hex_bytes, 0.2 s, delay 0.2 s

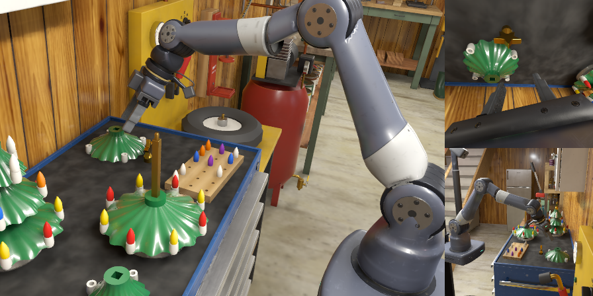R -183 421 909, -48 87 -12, 24 0 -97, 54. Base. Camera 529, 4 46 89, 100 -9 0

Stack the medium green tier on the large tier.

8316F18387FD6DD81B826800800800
